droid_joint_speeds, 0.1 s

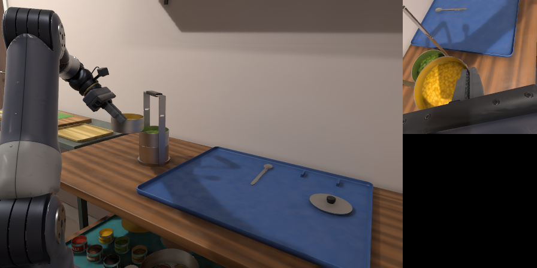R joints -46 36 63 -44 98 110, 494 225 185, 32 -66 -68, -90 -44 1, 4. Torso joints 376. Base. Camera -133 -445 401, 83 49 -28, 52 -85 5

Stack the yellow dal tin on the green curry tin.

[0.28, 0.15, -0.28, 0.00, -0.11, -0.26, 1.00, 0.000, 0.000, 0.000, 0.00]
